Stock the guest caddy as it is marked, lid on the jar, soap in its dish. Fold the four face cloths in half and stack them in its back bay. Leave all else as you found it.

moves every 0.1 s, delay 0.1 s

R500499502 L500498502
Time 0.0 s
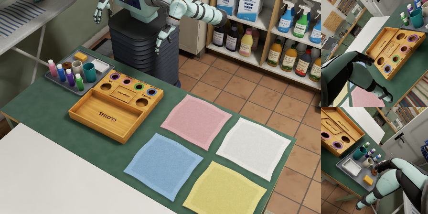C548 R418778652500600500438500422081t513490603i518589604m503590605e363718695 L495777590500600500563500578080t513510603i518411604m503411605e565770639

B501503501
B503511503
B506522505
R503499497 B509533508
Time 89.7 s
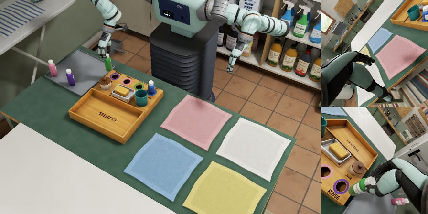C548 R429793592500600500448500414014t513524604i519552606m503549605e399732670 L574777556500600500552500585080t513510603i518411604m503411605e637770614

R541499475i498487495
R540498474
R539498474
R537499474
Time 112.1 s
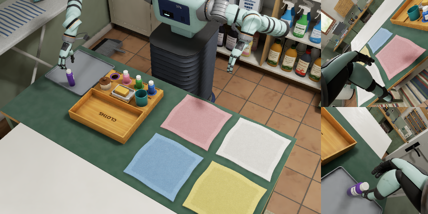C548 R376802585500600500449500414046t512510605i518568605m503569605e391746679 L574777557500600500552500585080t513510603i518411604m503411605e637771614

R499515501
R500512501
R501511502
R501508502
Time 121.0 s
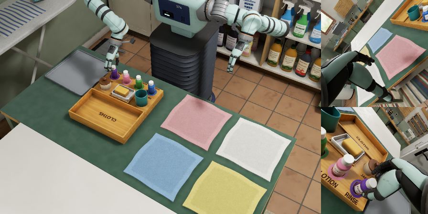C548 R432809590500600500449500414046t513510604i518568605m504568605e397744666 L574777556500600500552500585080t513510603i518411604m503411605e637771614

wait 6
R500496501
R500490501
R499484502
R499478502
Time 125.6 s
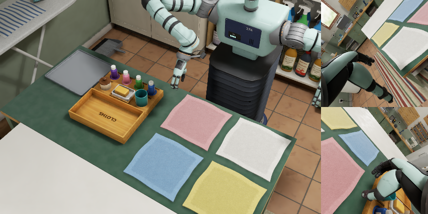C548 R513793542500600500447500415046t513510604i518569605m504568605e481735622 L655777505500600500554500584080t513510603i518411604m503411605e719771561

hold
hold
Le495509493
Le491521487
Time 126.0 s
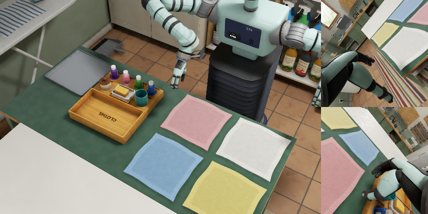C548 R512793543500600500447500415046t513510604i518569605m504568605e481735622 L654777505500600500554500584080t513510603i518411604m503411605e718772560

Le489521486
Le488520486
Rt500501500 L499498502t500498501i500502501m500503500e487518486
R500500502 L495500503t500492501i500508501m500508500e490511489
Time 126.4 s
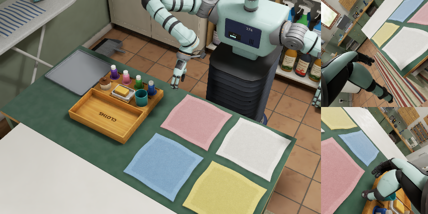C548 R512793542500600500447500415046t513510604i518569605m504568605e481735622 L654777505500600500554500584080t513510603i518411604m503411605e713782554

R500500501 L488501503t500489501i500511501m500512500
R500501500 L480504503t500488500i500512500m500512500
R500503500 L473507504t500489500i500511500m500512500
R499504499 L465509505t500498500i500500499m500501500
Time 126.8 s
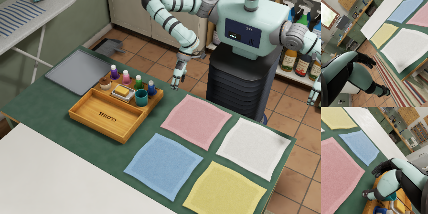C548 R513794542500600500447500415045t513511604i518569605m504568605e481736622 L646780506500600500554499584058t513496604i518426605m504425605e711780550

R499505499500501500500 L459510505t500487500i500508500m500506500e488486480
R499505499 L455511505t500496500i500502500m500502500e485482477
R499505499 L453512505500501501500t500496500i500505500m500505500e484474477
R500505499 L453511506t500490498i500508499m500505499e480470476
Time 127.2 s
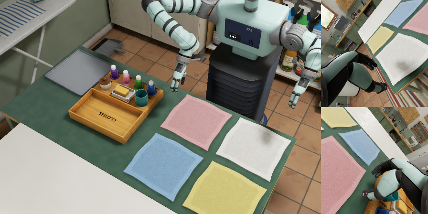C548 R512797541500600500446500416045t513511604i518569605m504568605e481737620 L626785506501600501555499584047t513490605i518430605m504429605e706770541

R500506499 L455511507t502474494i500518497m500509498e473473474
R500505499 L456512506t500502500i500499500m500501500e467489471
R499505499500501500500 L454512505e458512467
R499505498 L453511505e450524467
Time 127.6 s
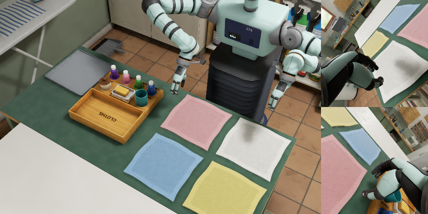C548 R512800540500600500445500416045t513511604i518569605m504568605e482738619 L606791507501600501555499584036t513483604i518435605m504433605e692765527

R500506498 L453512506e447526473
R500505499 L452512506499501501500e447524478
R500504499499501500500 L453511506e448521484
R500505499 L454512506e449520489
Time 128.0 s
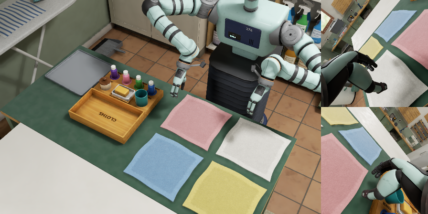C548 R512803538500600500445500417045t513511604i518569605m504568605e482740617 L586798508501600500555500583045t513489604i518432605m504432605e669775516

R500504499 L453511506500501501500e450518494
R500506499 L453512506e451518498
R501506499 L455513506
R501509499 L459516505
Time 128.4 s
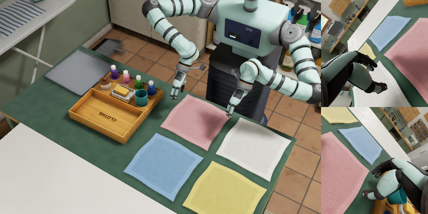C548 R512806537500600500444500417045t513511604i518569605m504568605e482742616 L565804509501600500556499583045t513489604i518432605m504432605e648781514

R500513499500501500500 L464519505
R500518499 L474522504
R501522499 L484525502
R502522500 L491525501
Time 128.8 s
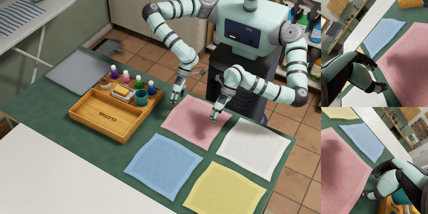C548 R512815536500600500444500417045t513511604i518569605m504568605e482747613 L552814510501600500556500583045t513489604i518432605m504432605e637788516

R501521501 L496523501
R501521501 L500521501
R501519501 L501519502
R500515501 L501515501
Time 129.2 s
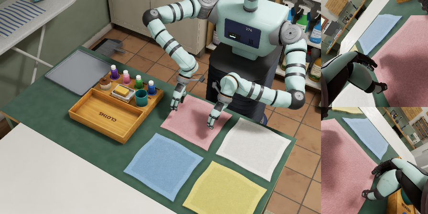C548 R512824536500600500444500417045t513511604i518569605m504568605e482753611 L551824510500600500556500583045t513489604i518432605m504432605e638794518

R500511501 L501511501
R501506501 L500505501
hold
hold
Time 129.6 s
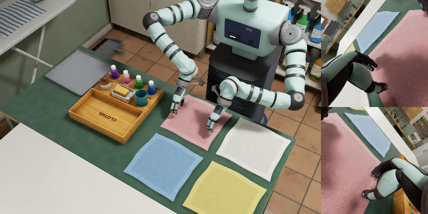C548 R512828536500600500444500417045t513511604i518569605m504568605e482755611 L551828510500600500556500583045t513489604i518432605m504432605e638796519

hold
hold
L501498501
L502497502
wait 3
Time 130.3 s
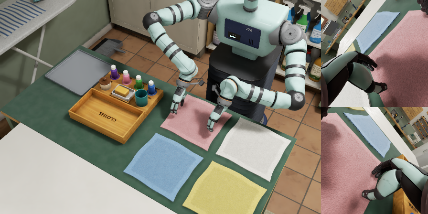C548 R512828536500600500444500417045t513511604i518569605m504568605e482755611 L552827510500600500556500583045t513489604i518432605m504432605e638796519

R500501501 L500502500
R501504501 L500505500
R501506500 L501506500
R501506500 L501507500500501500500
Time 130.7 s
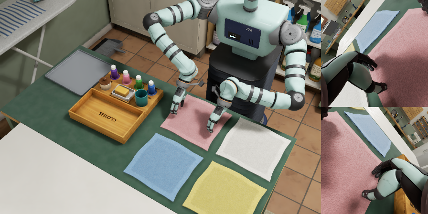C548 R512830536500600500444500417045t513511604i518569605m504568605e483756610 L552830510500600500556500583045t513489604i518432605m504432605e639797520

R501506501 L501507500
R501505501 L501505501
R501502501 L501502501
R501501501
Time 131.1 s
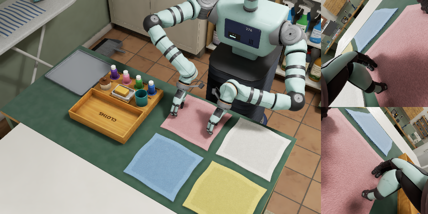C548 R512832536500600500444500417045t512511604i518569605m504569605e483758610 L552832510500600500557500582045t513489604i518432605m504432605e639798520

Ri500499500m500499500
hold
Rt500503500i500497500m500497500 Lt500496500i500503500m500503500
Rt500505500i500495500m500495500 Lt500494500i500505500m500505500
R501500501i500495500 Li500505500
Rt500505500i500495500m500495500 Lt500495500i500505500m500505500
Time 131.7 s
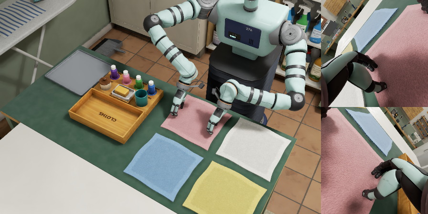C548 R512832536500600500444500417039t512513604i518565605m504565605e483758610 L552832510500600500557500582038t513486604i518435605m504435605e639798520

Ri500496500m500495500 Lt500496500i500505500m500505500
Rt500504500i500496500m500495500 Lt500496500i500505500
Rt500504500i500496500m500495500 Lt500496500i500505500m500504500
Rt500504500i500496500m500495500 Lt500495500i500505500m500504500
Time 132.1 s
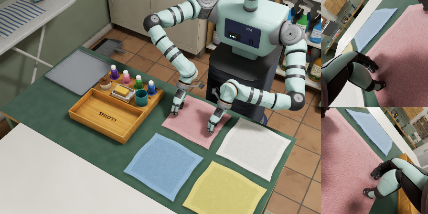C548 R512832536500600500444500417031t512516605i518560605m504560605e483758610 L552832510500600500557500582030t513483605i518440605m504440605e639798520

Rt500505500i500496500m500495500 Lt500495500i500505500m500504500
Ri500496500m500496500 Lt500495500i500505500m500504501
Rt500505500i500496500m500495500 Lt500494500i500505500m500504501
Rt500505500i500496500m500495500 Lt500494500i500505500m500505500
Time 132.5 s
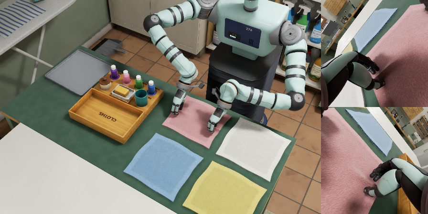C548 R513832536500600500444500417023t512520605i518556605m504555605e483758610 L552832510500600500557500582021t513479605i518446605m504445605e639798520

Rt500506500i500496500m500495500 Lt500494500i500505500m500505500
Rt500506500i500496500m500495500 Lt500494500i500506500m500505500
Rt500506500i500496500m500495500 Lt500493500i500506500m500505500
Rt500506499i500496500m500495500 Lt500493500i500506500m500505500
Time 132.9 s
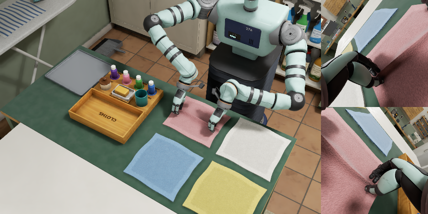C548 R513832536500600500444500417013t512525605i518551605m504549605e483758610 L552832510500600500557500582010t513474605i518451606m504451605e639798520

Rt500507499i500495500m500495500 Lt500492499i500507499m500505500
Rt500507500i500495500m500495500 Lt500496499i500508499m500506500
Ri500494500m500495500 Li500508498m500506499
Rt500504499i500493499m500494499 Lm500507499
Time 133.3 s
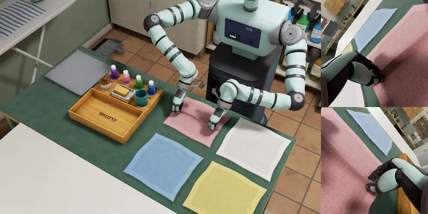C548 R512832536500600500444500417006t512528606i518548606m504545606e483758610 L552832510500600500557500582005t513473606i518457606m504455606e639798520

Rt500502499i500492499m500494499 Lt500491498i499503499m500503499
Ri500492498m500494499 Lt501481494i498508497m500506497
Rm500498499 Lt503472489i498514493m501509495
Rt501510497m500497498 Lt503470487i498517492m501509495
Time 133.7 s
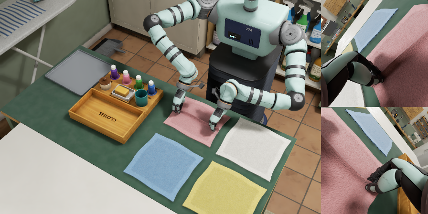C548 R512832536500600500444500417003t512526606i519542605m503542606e483758610 L552832510500600500557500582001t513472605i517458605m504458605e639798520

Rt502520493i498492496m500494496
Rt503528489i497486493m501491495
Rt503529488i498485492m501491495 Lt503471487m500508495
hold
hold
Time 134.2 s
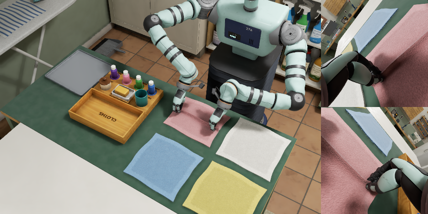C548 R513832536500600500444500417000t513529605i518542605m505541605e483758610 L552832510500600500557500582000t513471605i518459605m505458605e639798520

hold
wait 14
R500497501 L500497500
R500492501 L500493500
R500489500 L501489500
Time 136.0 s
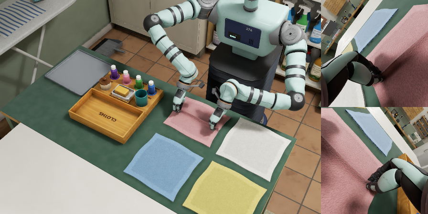C548 R512831536500600500444500417000t512529605i517542605m505541606e483757610 L551831509500600500557500582000t513471605i518459605m505458605e639798520

R500488501 L501487501m499508496
R501488502 L501487502
R501486501 L501487502
R500482501 L501483501
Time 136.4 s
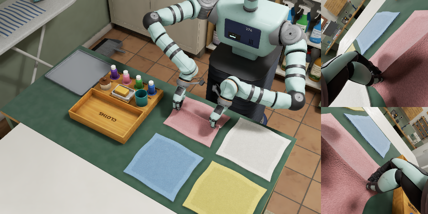C548 R513826536500600500444500417000t512529605i517542605m505541606e482754611 L552826510500600500557500582000t513471605i518459605m504459605e638795519

R500479501 L501479500
R501476501 L500475500
R500474501 L500474501
R500474501 L501473501
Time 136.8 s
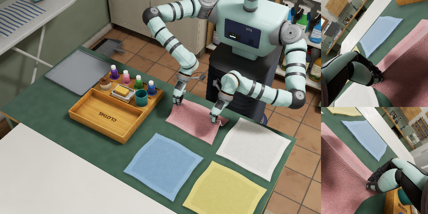C548 R512816536500600500444500417000t512529605i517542605m505541606e482747613 L551816509500600500557500582000t513471605i518459605m504459605e637790517

R501474501 L501474501
R501473501 L501474501
R500474501 L500473501
R500474501 L500473501
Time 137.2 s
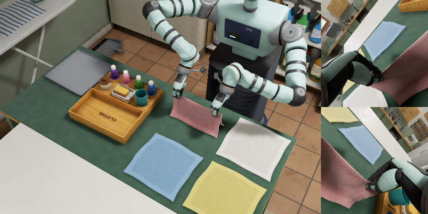C548 R512805536500600500444500417000t512529605i517542605m505541606e483741615 L551805510500600500557500582000t513471605i518459605m504459605e635783515

R500474501 L501474501
R501474501 L501474501
R501475501 L501475501
R501480501 L501480501
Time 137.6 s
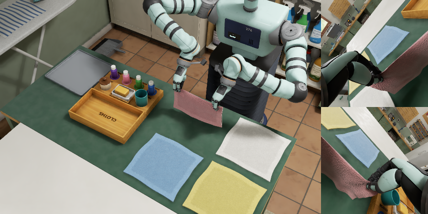C548 R512794536500600500444500417000t512529605i517542605m505541606e484735617 L551794510500600500557500582000t513471605i518459605m504459605e634775513

R500485501 L501485501
R500492501 L501492501e496499501
hold
hold
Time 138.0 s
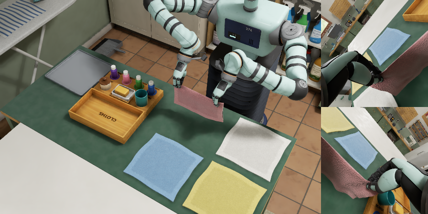C548 R512790536500600500444500417000t512529605i517542605m505541606e484733618 L552790510500600500557500582000t513471605i518459605m504459605e633773513

L501498501
hold
hold
hold
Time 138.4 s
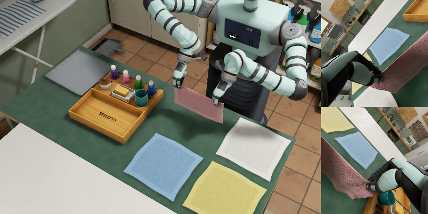C548 R512790536500600500444500417000t512529605i517542605m505541606e484733618 L552790510500600500557500582000t513471605i518459605m504459605e633773513

hold
hold
hold
hold
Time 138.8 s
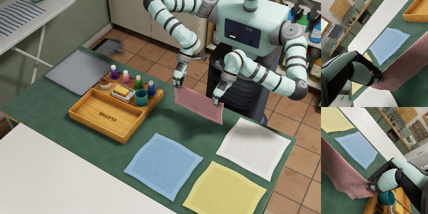C548 R512790536500600500444500417000t512529605i517542605m505541606e484733618 L552790510500600500557500582000t513471605i518459605m504459605e633773513

hold
hold
hold
hold
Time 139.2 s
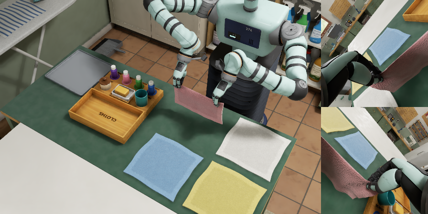C548 R512790536500600500444500417000t512529605i517542605m505541606e484733618 L552790510500600500557500582000t513471605i518459605m504459605e633773513

hold
hold
hold
hold
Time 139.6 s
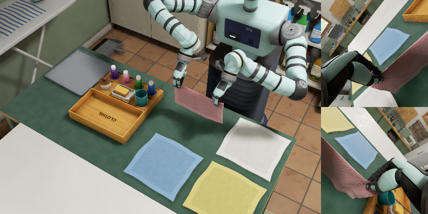C548 R512790536500600500444500417000t512529605i517542605m505541606e484733618 L552790510500600500557500582000t513471605i518459605m504459605e633773513

hold
hold
hold
hold
hold
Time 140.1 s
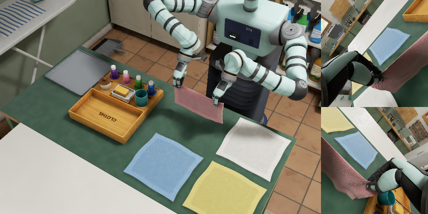C548 R512790536500600500444500417000t512529605i517542605m505541606e484733618 L552790510500600500557500582000t513471605i518459605m504459605e633773513

hold
R498498497 L498498497
R494498491500499500500 L495498492
R490498485 L492498486499499500500
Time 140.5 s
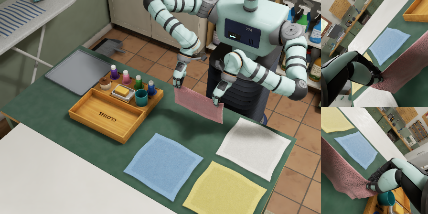C548 R512790535500600500444500417000t512529605i517542605m505541606e484734617 L551790508500600500557500582000t513471605i518459605m504459605e632773513

R488498480500499500500 L489498482499498500500
R486498477 L487498479
R485497476499499500500 L486497477500499500500
R484497475499498500500 L486497477500498500500
